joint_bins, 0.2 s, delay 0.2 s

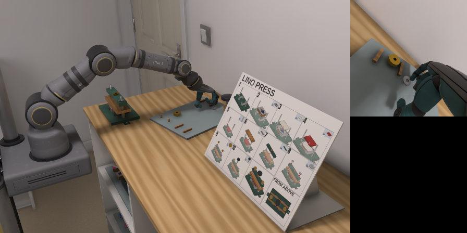R joints 6 51 10 63 -19 30 17, 688 -1 971, 0 1 -100, 100 -10 0, 28, tips 13 11 92, 14 67 92, 5 36 62. Torso joints 593. Base. Camera -3 -1328 1652, 34 83 -43, 91 -41 -7

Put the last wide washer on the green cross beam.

127 139 129 108 129 137 124 52 129 133 126 129 122 126 128 128 127 128 128 128 128
